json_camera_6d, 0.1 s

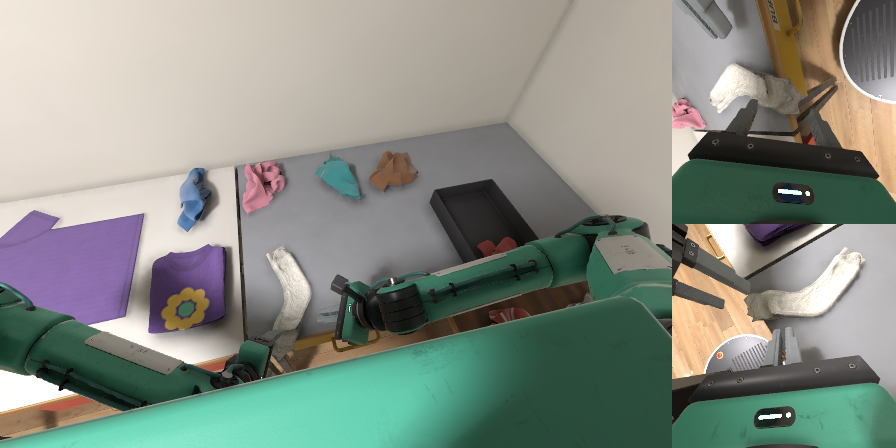R -26 204 637, -66 30 69, 18 -83 53, 6. L -139 276 615, 16 7 98, -24 97 -3, 76. Base. Head -12 54. Camera 1512, 0 -59 -81
{"right": {"position": [-0.026, 0.204, 0.637], "rotation": [-0.733, -0.475, -0.487, 0.180, -0.826, 0.534], "gripper": 0.006}, "left": {"position": [-0.139, 0.276, 0.615], "rotation": [0.957, 0.234, -0.172, -0.243, 0.969, -0.034], "gripper": 0.076}, "base": [0.000, 0.000, 0.000], "head": [-0.211, 0.942]}

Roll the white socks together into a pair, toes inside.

{"right": {"position": [-0.031, 0.226, 0.628], "rotation": [-0.681, -0.540, -0.494, 0.241, -0.802, 0.546], "gripper": 0.002}, "left": {"position": [-0.139, 0.276, 0.615], "rotation": [0.957, 0.234, -0.172, -0.243, 0.969, -0.034], "gripper": 0.076}, "base": [0.000, 0.000, 0.000], "head": [-0.212, 0.942]}
